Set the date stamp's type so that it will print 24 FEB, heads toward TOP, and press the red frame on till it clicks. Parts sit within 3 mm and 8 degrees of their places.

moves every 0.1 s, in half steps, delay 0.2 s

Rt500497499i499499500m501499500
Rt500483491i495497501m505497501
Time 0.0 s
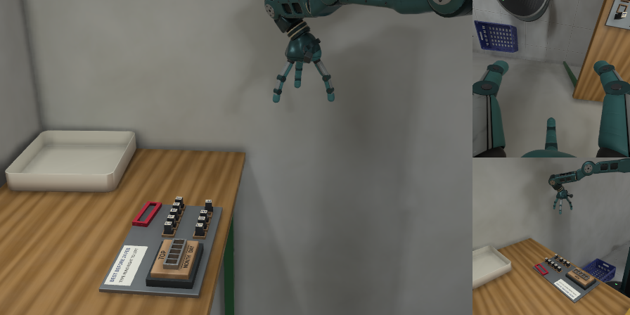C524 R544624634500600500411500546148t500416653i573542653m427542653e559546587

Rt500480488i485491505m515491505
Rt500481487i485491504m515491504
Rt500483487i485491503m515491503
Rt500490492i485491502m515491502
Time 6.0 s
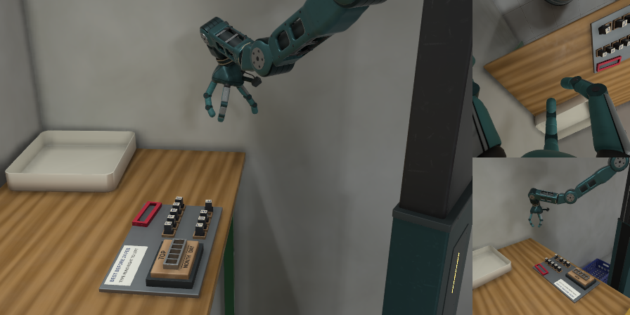C524 R488646649481597486420477445097t500385631i524514653m476514653e522588594

R509508453510448498500
R514504455511452496500
R516500456511454496500
R518498458511456496500
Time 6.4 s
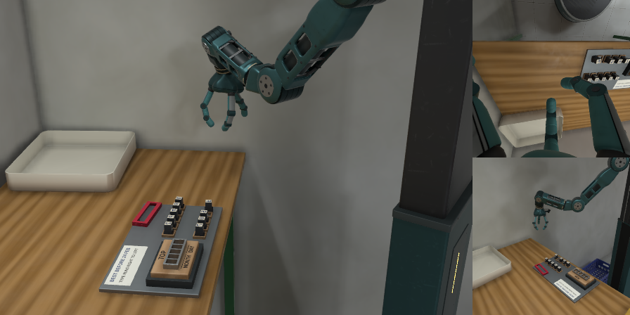C524 R489648639487598487448482417097t500385631i524514653m476514653e526601582

R521496463511462494500
R522494467511466494500
R519494472511470494500
R518494476509476494500
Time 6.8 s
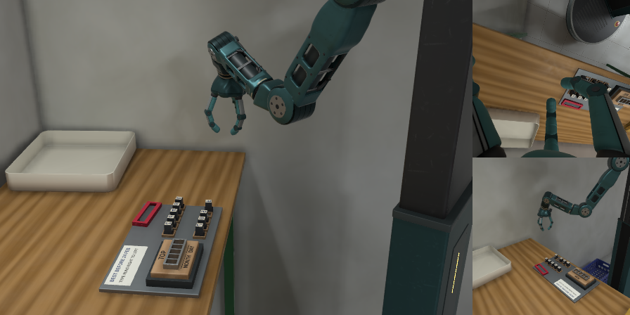C524 R494648630495600494478493403097t500385631i524514653m476514653e533611569

R517492480507480495500
R513492485506484497500
R508496490504490497500
hold
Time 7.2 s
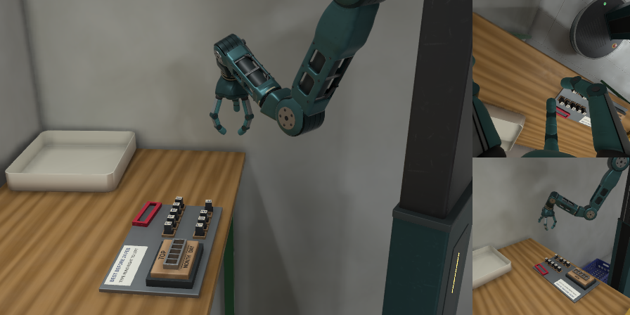C524 R497646626499600499492499400097t500385631i524514653m476514653e537614564

hold
R500500498500500500500
R499500494
R495504487500498500500
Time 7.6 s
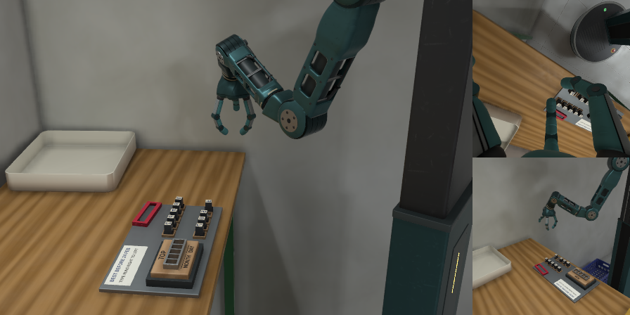C524 R498646625500600500495500400097t500385631i524514653m476514653e538615563

R490510478
R483522465500496500500
R477536454500494500500
R472550442500492500500
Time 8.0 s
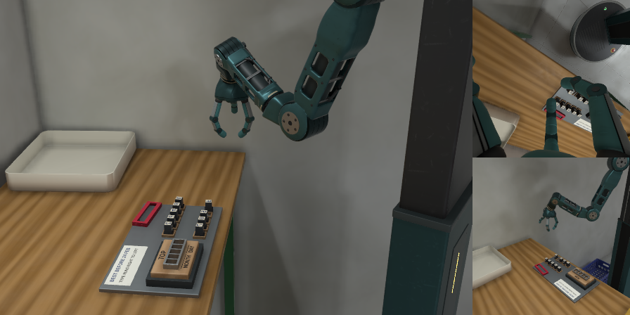C524 R496647621500600500496500400097t500385631i524514653m476514653e538616561

R469562435500492500500
R469570433500492502500
R469572435500492502500
R472570438498492500500
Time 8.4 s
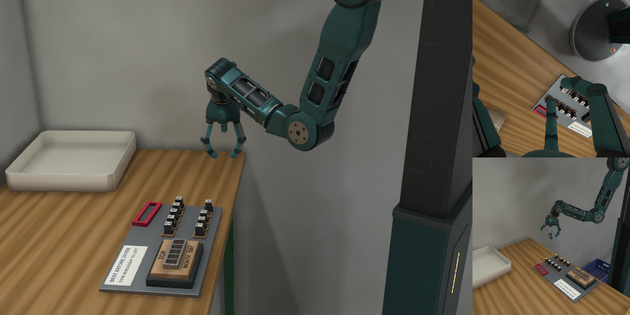C524 R490659609500600500502500400097t500385631i524514653m476514653e541618553

R476562448498494500500
R480550461500494500500
R486538472
R493522483
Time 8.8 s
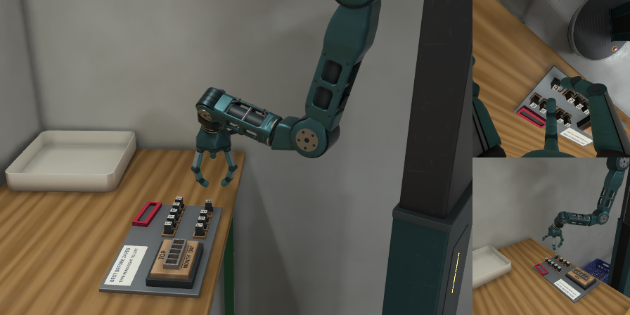C524 R485673596500600500507500400097t500385631i524514653m476514653e543620548

R497510493
hold
hold
R500500500
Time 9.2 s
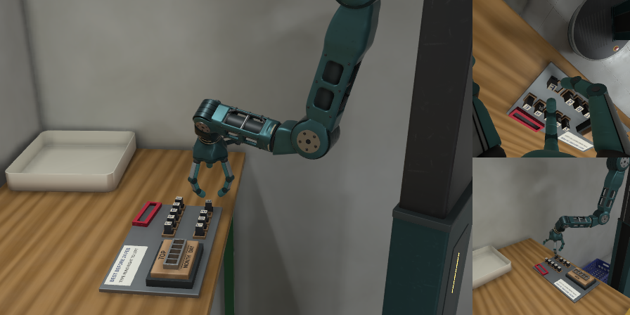C524 R483677593500600500509500400097t500385631i524514653m476514653e544620546

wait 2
R498500500
R496502501498502502500
R494506503
R493512503500504500500
R493516503500504500500
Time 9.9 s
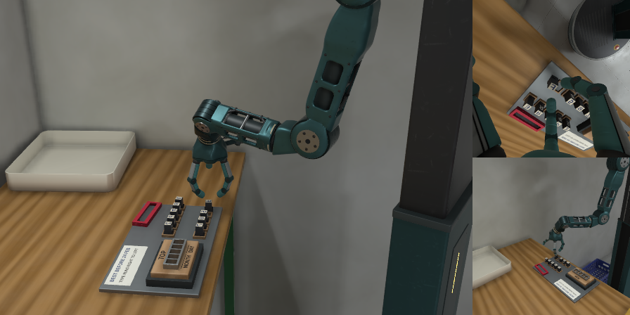C524 R482678593499600500508500400097t500385631i524514653m476514653e543620547

R494520501
R498520500
R500520500
R500516502
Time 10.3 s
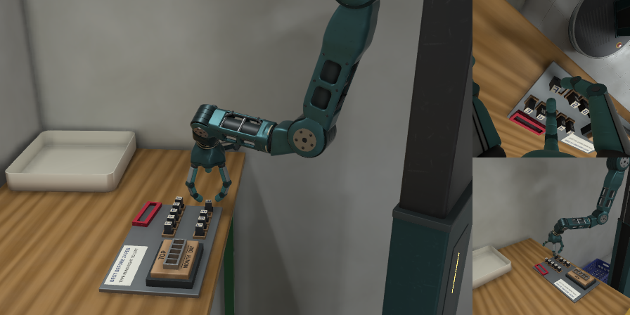C524 R481682594499600499506499400097t500385631i524514653m476514653e542619547

R500510502
R500504500
hold
hold
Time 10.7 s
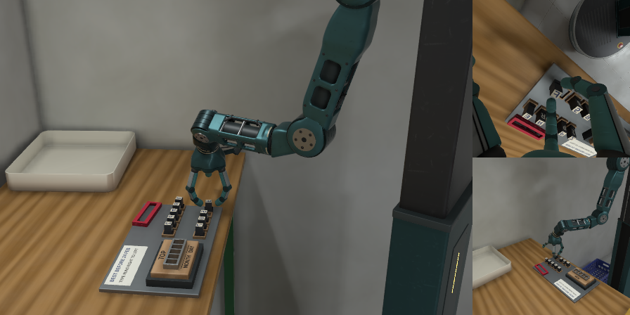C524 R481684594499600500506500400097t500385631i524514653m476514653e541619548

hold
Ri494496501m506496501
hold
Ri494496501m506496501
Ri494496501m506496501
Ri493496500m507496500
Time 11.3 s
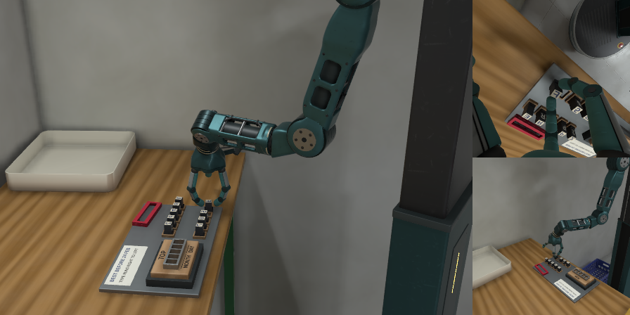C524 R481684594499600500506500400090t500385631i519511654m481511654e541619547

Ri492495499m508495499
Ri491495498m509495498
Ri490494497m510494497
hold
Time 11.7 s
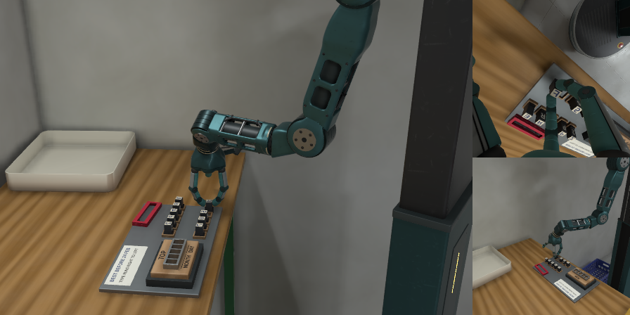C524 R481684594499600500506500400083t500385631i515509655m485509655e541619547

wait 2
R500500500500502500500
R500494500
R496480499502506502500
R491466494503514506500
R481454487506528511500
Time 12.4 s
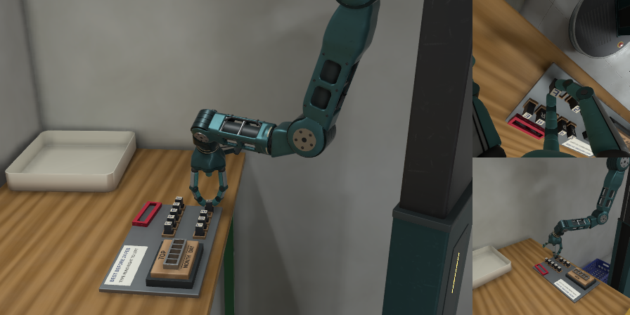C524 R481684594499600500505500400083t500385631i515509656m485509656e541619547

R474448483507542517500
R462448473505560526500
R452456462502574532500
R447468455497582537500
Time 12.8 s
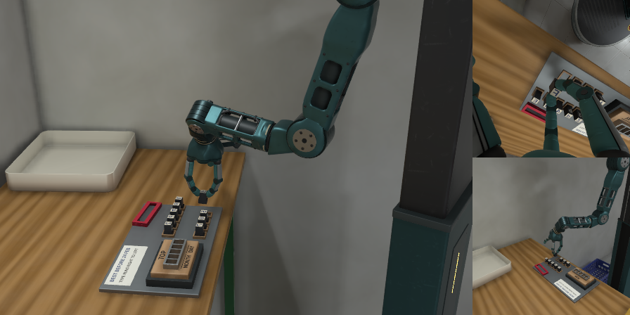C524 R477675592492600505485504401083t500385631i515509656m485509656e541619546

R443480448490588543500
R446490441479588547500
R449492439471586548500
R458494433462582544500
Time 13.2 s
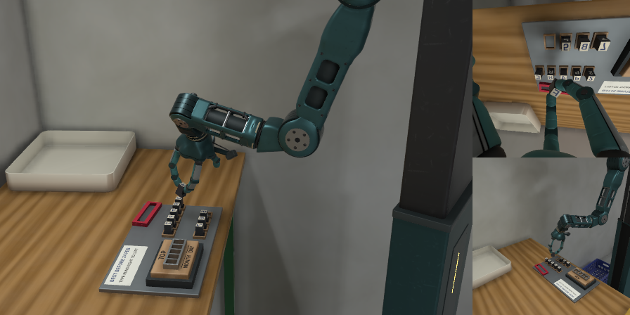C524 R466667583470594515433490426083t500385631i515509656m485509656e535618545

R466494427453580542500
R473496424446578535500
R482498420439576524500
R494500418435576511500
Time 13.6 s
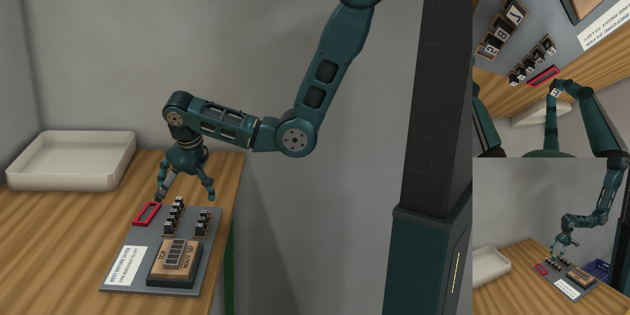C524 R456666568450585517414452484083t500385631i515509656m485509656e534618543

R504502418434576496500
R515506418437578482500
R521508421441582471500
R530508425452584460500
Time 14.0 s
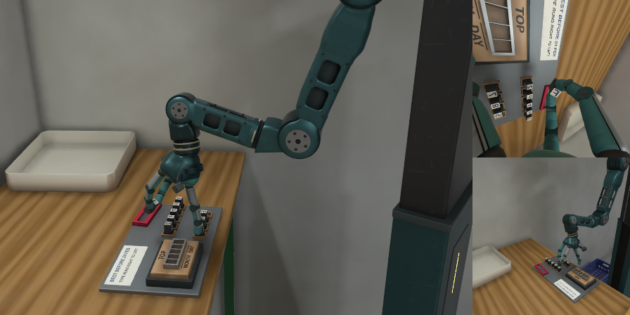C524 R454666551450586509429453553083t500385631i515509656m485509656e535618543

R536508432463584456500
R534510443476576458500
R532510453485564462500
R523510469493546473500
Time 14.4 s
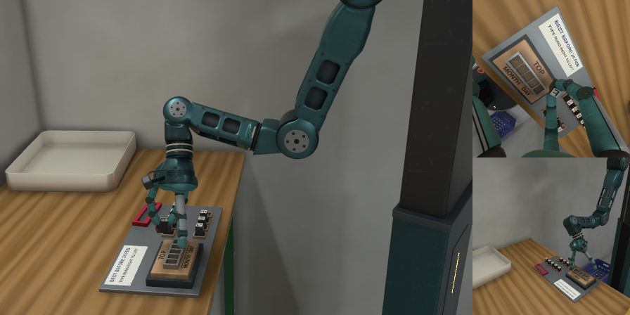C524 R461667534477597500470493595083t500385631i515509656m485509656e534618542

R515512481497532482500
R508512490498518492500
R503510495
R502506500500500500500
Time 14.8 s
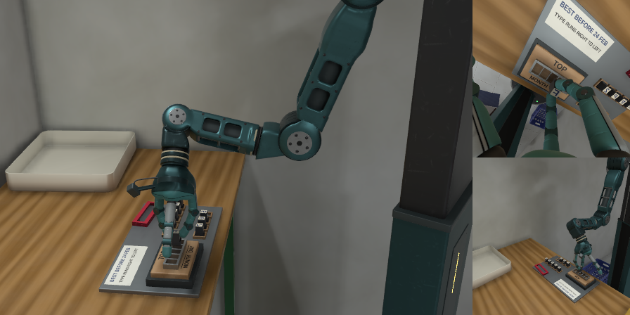C524 R467670527498600497506503600083t500385631i515509656m485509656e534618540

R500504500500500500500
hold
hold
hold
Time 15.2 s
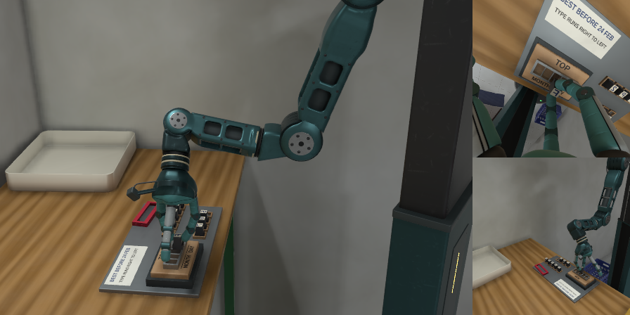C524 R467672526499600497509503600083t500385631i515509656m485509656e535618540

hold
R498500500
R496502501
R494502499
R492502500500498500500
R494502499
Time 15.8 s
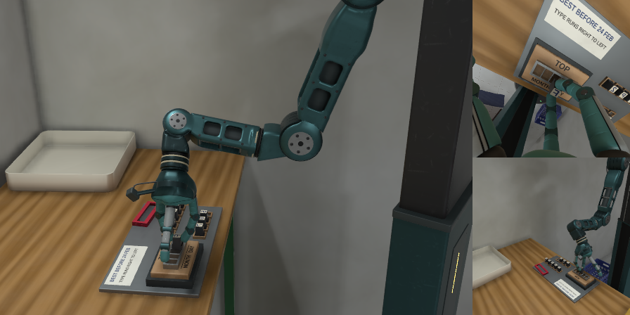C524 R467672526499600497509503600083t500385631i515509656m485509656e534618540

R498506498
R500508498
R500510500
R500510502
